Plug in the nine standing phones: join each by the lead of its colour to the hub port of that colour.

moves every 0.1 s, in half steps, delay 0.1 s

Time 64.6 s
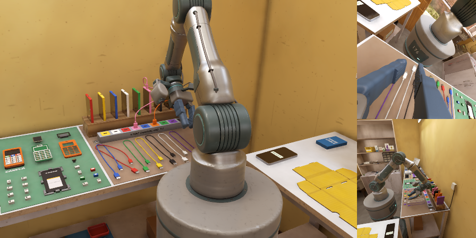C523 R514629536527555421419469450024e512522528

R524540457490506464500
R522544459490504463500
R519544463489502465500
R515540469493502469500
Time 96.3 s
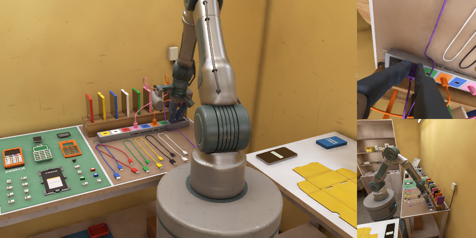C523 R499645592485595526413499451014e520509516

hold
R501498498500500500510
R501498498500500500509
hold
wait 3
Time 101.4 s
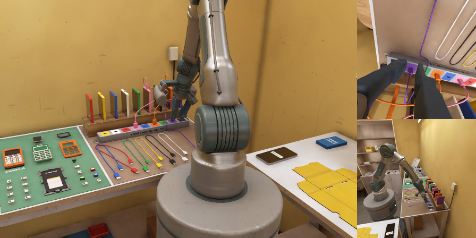C523 R501639586480595524412493454024e523505510

R518498464481494497500
R519498463479494498500
R520498461478492495500
R521498461478492495500
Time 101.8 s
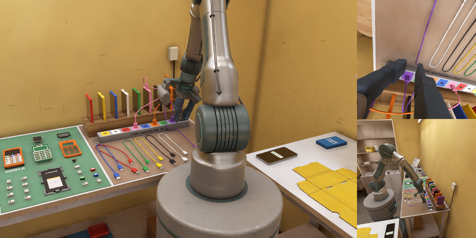C523 R505639579480598510414488451024e525504510

R522498460477492492500
R521498459477492492500
R520498461476492490500
R521498461476492490500
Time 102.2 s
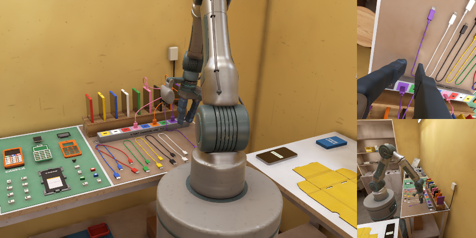C523 R509639571485599493416484448024e525505511

R521498462475490487500
R521496459475490487500
R520496458476490486500
R523496460475490483500
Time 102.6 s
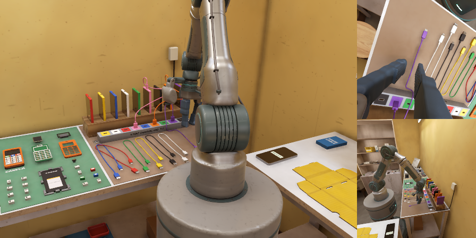C523 R513639563495597476418482446024e524507513

R523496460474490481500
R521496461474490481500
R521496460475490480500
R522496459475488477500
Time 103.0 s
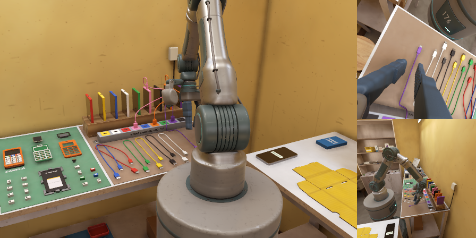C523 R517639555509591460420483443024e522510517

R525494461474488475500
R524494463473488474500
R525494463472486475500
R523496464474486473500
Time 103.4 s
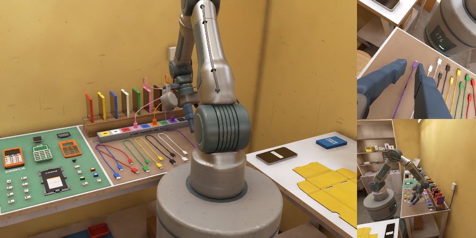C523 R522638548529579445422486439024e517515522

R520500469476488473500
R516504476476488475500
R513510482478488477500
R509512486481488479500
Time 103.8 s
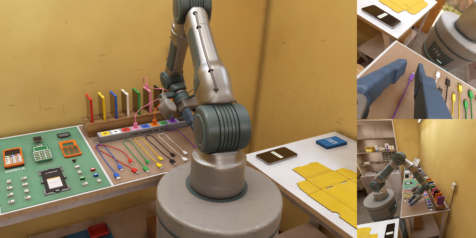C523 R526639543546562437426488434024e511523528

R508514488482490479500
R508514488482490478500
R510516490484490480500
R508512491484490482500
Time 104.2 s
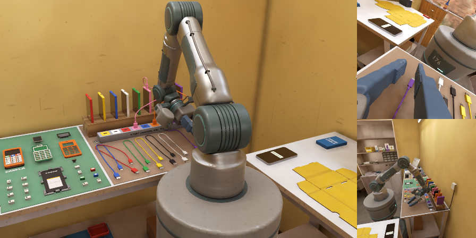C523 R527642541559546434429491430024e505532534

R507508493488492487500
R504504495493494490500
R502500496
R502500496
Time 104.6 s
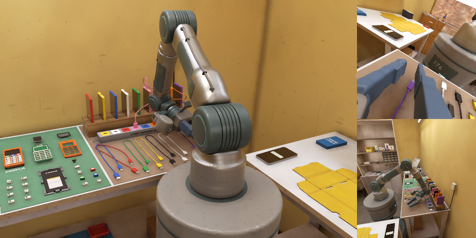C523 R528644540565538434431492428024e502538537

hold
hold
hold
R494502499500512500494
R488508500500524500500
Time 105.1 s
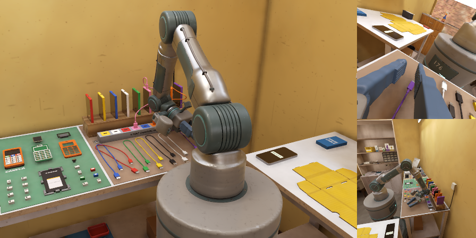C523 R528644540563538432430492429024e503538537

R487512502500530500500
R486512501498530501500
R484510500500532500500
R486510499500530500500
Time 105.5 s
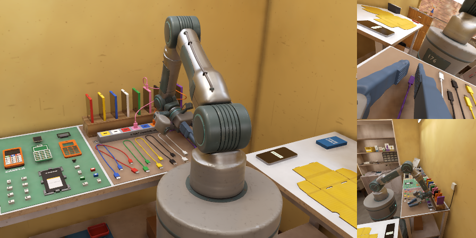C523 R524647541547537420416492446018e508543542

R493514499501518501500
R497516497
R500514497500502500500
R501512498
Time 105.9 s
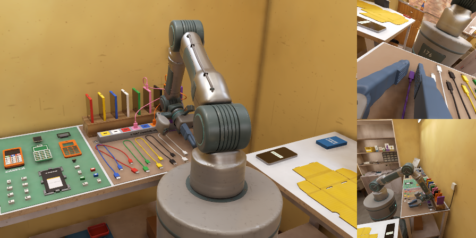C523 R523650541541538417412492453018e510546544

hold
hold
hold
R501504498502498501491
hold
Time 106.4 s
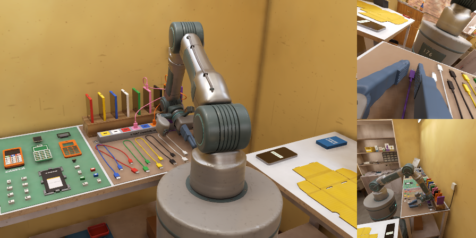C523 R523650541540537416412492454018e510547544

hold
hold
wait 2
R500496497502500501497
R500488500502500501497
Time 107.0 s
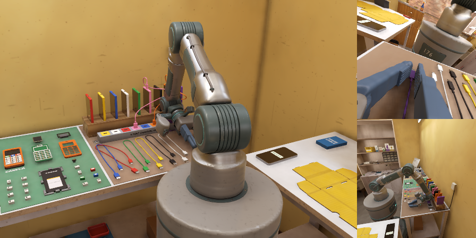C523 R523650541541537417412492453011e509547544

R499474502502500504497
R498462509502500510497
R494456519503500518497
R490456529506498527500
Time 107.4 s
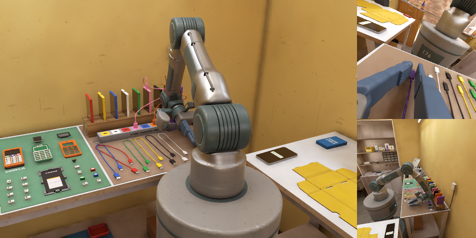C523 R522644543538541417413486453011e511541541

R486458537507496532500
R484458542508496536500
R485458545507494538500
R487458544507492537500
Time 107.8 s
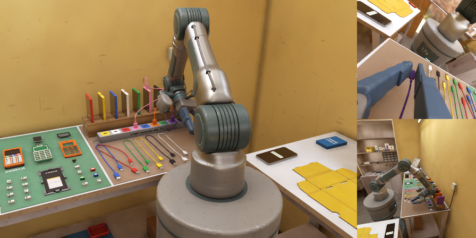C523 R519636552529554421420468449011e514533537

R487458542509490537500
R484458544510490536500
R484458543510488535500
R484460544511488535500
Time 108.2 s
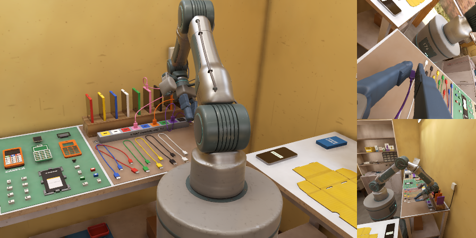C523 R516628561519565426434453441011e517528534

R485458544511486534500
R487458545512486534500
R485458544513484533500
R487460545514482533500
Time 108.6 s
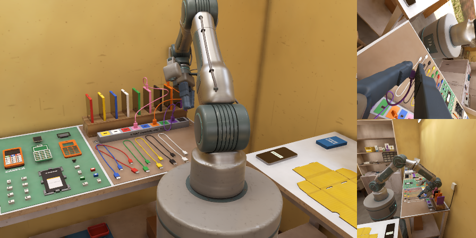C523 R513620571510574434453445431011e520524531

R488462546515482531500
R491466548515482531500
R493470553516482531500
R494472555517482529500
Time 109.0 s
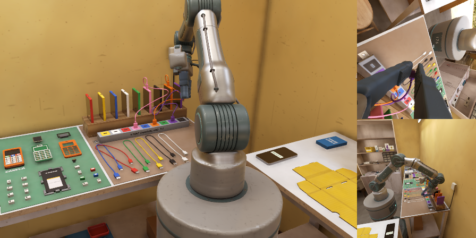C523 R511613581500582443476445420011e522523531

R495474556516480527500
R495474556517480528500
R495476555518478526500
R495474555519478526500
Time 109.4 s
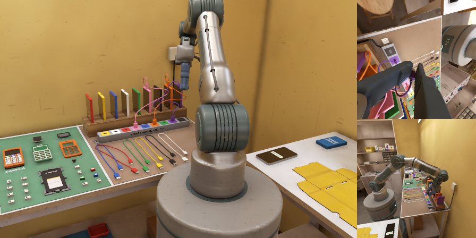C523 R510608593491587452498452412011e524525533

R493472556519478525500
R497472556520478524500
R496474556521476523500
R496474556522474522500
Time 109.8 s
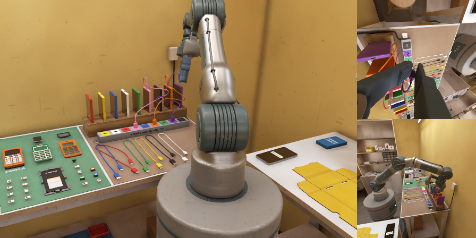C523 R509603605483591462520466408011e526528535

R495480554521474521500
R496488552521476520500
R496504548518476519500
R496516545517476518500
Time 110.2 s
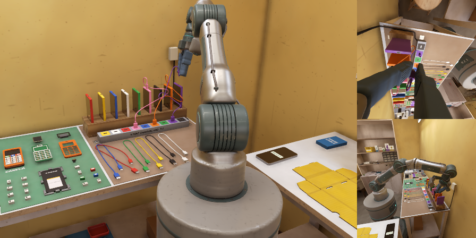C523 R508601616476593472540483410011e528534540

R495524541515476516500
R496524538514480513500
R497520528511484510500
R500512516508490507500
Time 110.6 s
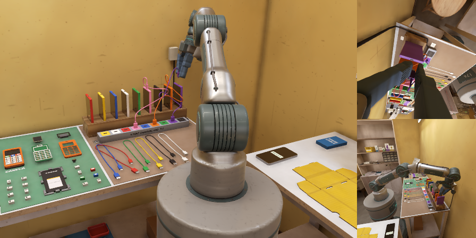C523 R507606624471593476554495416011e529542544

R501504506
hold
hold
hold
hold
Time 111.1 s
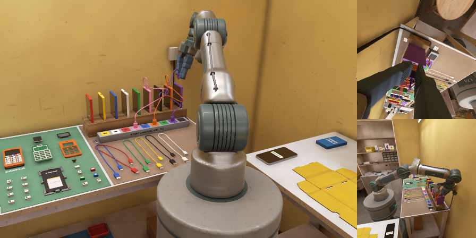C523 R507607626470593477556497417011e529544545

hold
R498496496
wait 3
R502510494500498500495
R502522494501498498500
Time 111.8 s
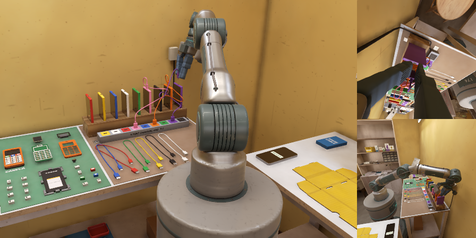C523 R507607626470593477556497417011e529543545

R502526494
R501518496
R501512496
R499508497
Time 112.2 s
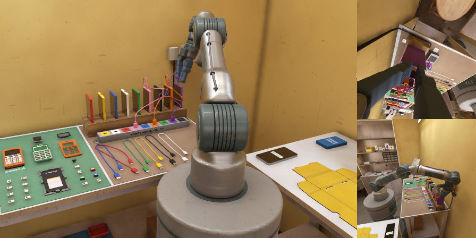C523 R507612625471593477556497417010e529543545

R499506497
R499506497
R499506497
hold
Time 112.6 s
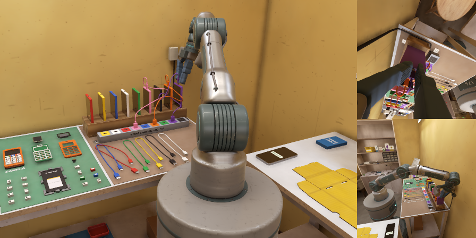C523 R507612625471593477556498417010e529543545

hold
R498508496502500497500
R496512495503500495500
R497518493503500495500
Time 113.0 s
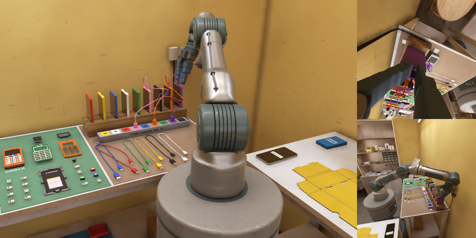C523 R507613625471593479556498417010e529542544

R499524494
R499524494
hold
R499512494497498498500
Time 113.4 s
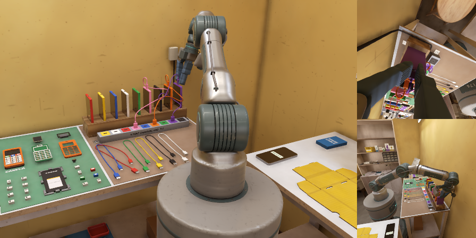C523 R507614625472594479556499417010e529542544

R501498496496498502500
R501496496
hold
hold
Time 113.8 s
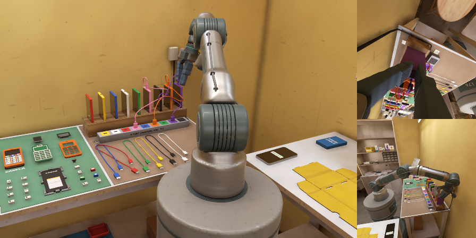C523 R507614625471593478557498418010e529543545

hold
hold
R501496496500500500513
hold
hold
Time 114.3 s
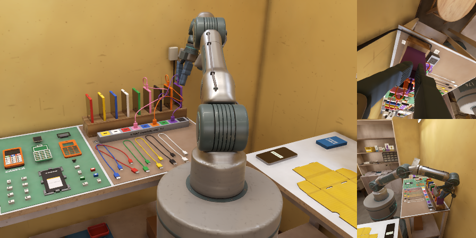C523 R507614625471593478557498418012e529542544

hold
R501492498
R507480500
R511466502
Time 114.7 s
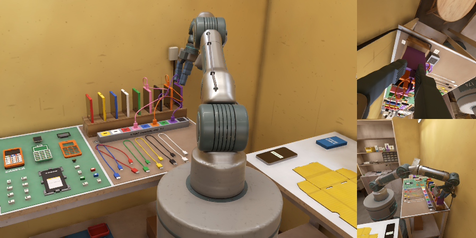C523 R507613625471593478557498418023e529543545

R514460505
R511466502
R506482499
hold
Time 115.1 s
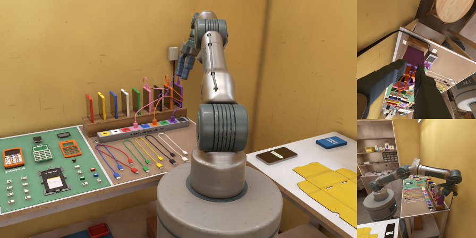C523 R510607626471593478557498418023e530544545

hold
R499498497
hold
R501492496
R501480496
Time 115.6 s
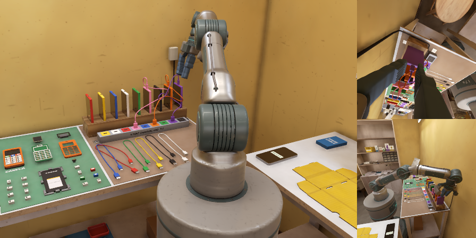C523 R510606627471593478557498418023e530545546

R501466491496504499500
R502456482492508497500
R503460466487514494500
R500472448480520490500
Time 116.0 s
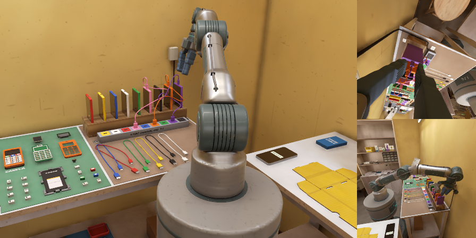C523 R510600625472593475554494416023e530543545

R497486434476524486500
R495496426475526483500
R498496423476528481500
R497498423477528481500
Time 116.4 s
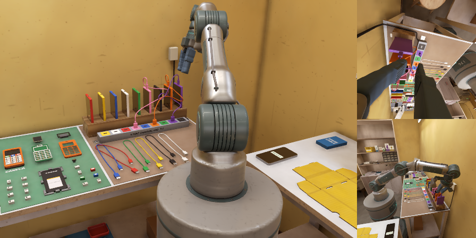C523 R510598612476590465537475411023e529532538

R498498425476526481500
R497498424478526479500
R498498425479524477500
R496498425482524478500
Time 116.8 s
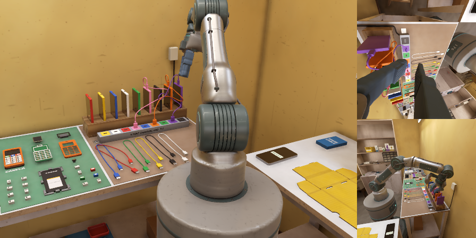C523 R509598597481587455515458411023e527523531

R498500426483524478500
R499504428484524476500
R497512430482522475500
R498524432481522474500
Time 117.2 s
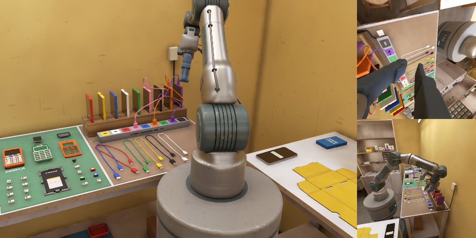C523 R509599583486584448492446416023e525517525

R500532433479522471500
R499536433480520469500
R497536435480520470500
R498538434481518470500
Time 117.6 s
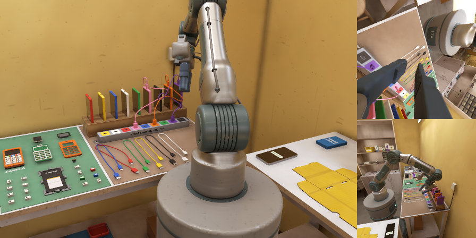C523 R509606569495578437468439427023e523516524

R499538435484518467500
R499538435484516467500
R499538434485516467500
R499540435484514466500
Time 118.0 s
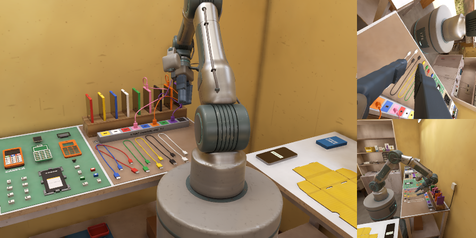C523 R508614556503570429446441440023e519516524

R500538436485512465500
R499538436486510465500
R499536436488508463500
R500538435488506461500
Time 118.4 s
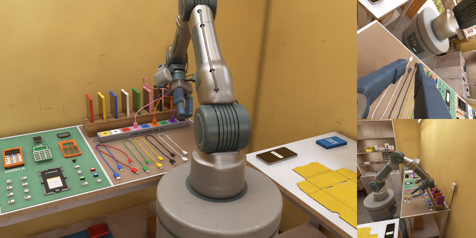C523 R508622543513560421428451451023e515520526

R501538436488504463500
R501540439489504462500
R501540441493502462500
R501544444493500461500
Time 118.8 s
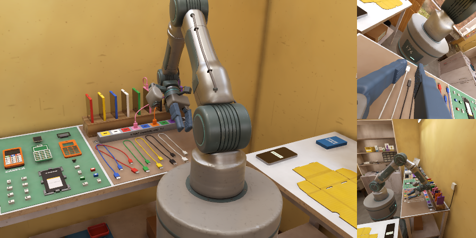C523 R508631531526548416415469457023e508525530

R502546449494498462500
R503548456496498464500
R501538466498498472500
R501526474499498480500
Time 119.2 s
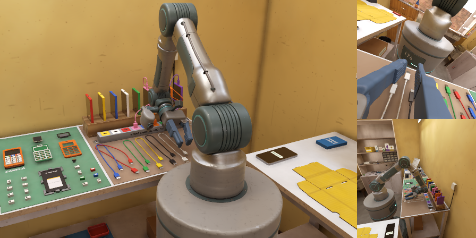C523 R508640521538536415411491456023e500535534

R502514484498498489500
R502506494501500496500
hold
hold
